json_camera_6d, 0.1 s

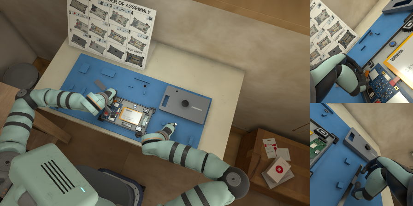R 55 136 985, 6 38 92, 65 -72 25, 14, tips 14 21 91, 15 59 92, 6 36 62. L -195 -11 1046, -3 37 93, -35 87 -35, 1, tips 15 -29 90, 15 -49 91, 5 -36 60. Base. Camera 996, 3 -36 -93
{"right": {"position": [0.055, 0.136, 0.985], "rotation": [-0.755, -0.589, 0.289, 0.653, -0.715, 0.249], "gripper": 0.014, "thumb": [0.014, 0.021, 0.091], "index": [0.015, 0.059, 0.092], "middle": [0.006, 0.036, 0.062]}, "left": {"position": [-0.195, -0.011, 1.046], "rotation": [0.936, 0.338, -0.102, -0.352, 0.867, -0.352], "gripper": 0.001, "thumb": [0.015, -0.029, 0.090], "index": [0.015, -0.049, 0.091], "middle": [0.005, -0.036, 0.060]}, "base": [0.000, 0.000, 0.000]}

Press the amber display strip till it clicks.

{"right": {"position": [0.055, 0.137, 0.985], "rotation": [-0.755, -0.589, 0.288, 0.653, -0.715, 0.249], "gripper": 0.014, "thumb": [0.014, 0.021, 0.091], "index": [0.015, 0.059, 0.092], "middle": [0.006, 0.036, 0.062]}, "left": {"position": [-0.195, -0.012, 1.046], "rotation": [0.935, 0.339, -0.102, -0.352, 0.867, -0.352], "gripper": 0.000, "thumb": [0.015, -0.033, 0.091], "index": [0.016, -0.045, 0.092], "middle": [0.005, -0.037, 0.062]}, "base": [0.000, 0.000, 0.000]}
